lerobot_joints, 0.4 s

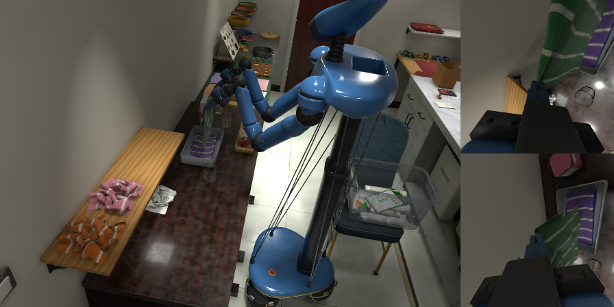R joints 6 33 120 10 -109 84, 640 -237 384, 69 10 -72, -71 -10 -70, 3. L joints -30 35 115 -27 -111 -71, 605 22 387, 69 9 -72, -71 -10 -69, 3. Torso joints 790. Base. Camera 75 1584 1247, 20 -80 -57, -96 -29 7
{"right_j1.pos": 5.6, "right_j2.pos": 33.1, "right_j3.pos": 119.6, "right_j4.pos": 9.9, "right_j5.pos": -109.0, "right_j6.pos": 83.5, "right_grip.pos": 3, "left_j1.pos": -29.7, "left_j2.pos": 35.2, "left_j3.pos": 115.5, "left_j4.pos": -26.8, "left_j5.pos": -110.9, "left_j6.pos": -71.4, "left_grip.pos": 3, "t1.pos": 789.7, "forward.pos": 0.0, "left.pos": 0.0, "turn_left.pos": 0.0}

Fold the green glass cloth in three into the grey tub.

{"right_j1.pos": 5.7, "right_j2.pos": 33.0, "right_j3.pos": 119.7, "right_j4.pos": 9.9, "right_j5.pos": -109.0, "right_j6.pos": 83.5, "right_grip.pos": 5, "left_j1.pos": -29.8, "left_j2.pos": 35.2, "left_j3.pos": 115.5, "left_j4.pos": -26.8, "left_j5.pos": -110.8, "left_j6.pos": -71.4, "left_grip.pos": 5, "t1.pos": 789.7, "forward.pos": -0.2, "left.pos": 1.0, "turn_left.pos": 0.0}
